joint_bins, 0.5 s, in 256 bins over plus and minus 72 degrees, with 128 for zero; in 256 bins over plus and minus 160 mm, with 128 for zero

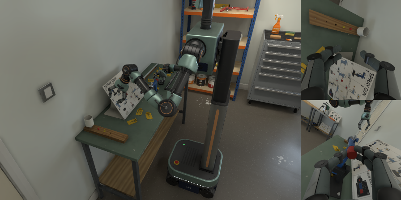R joints 1 14 79 103 -92 -47, 411 -100 164, 1 100 0, 80 0 59, 16, tips 0 -16 145, 12 16 146, -12 17 146. L joints 7 40 122 27 -97 -152, 511 391 263, 48 17 -86, 85 15 50, 45, tips 0 32 145, 12 -31 146, -12 -31 146. Torso joints 792. Base. Camera -146 1271 979, 34 -75 -57, -92 -40 -3

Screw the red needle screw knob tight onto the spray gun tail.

128 128 128 128 128 232 1 128 131 126 128 126 127 128 126 127 128 128 128 128 128 128 92 128 128 128 128 128 128 128 128 128 128 128 128 128
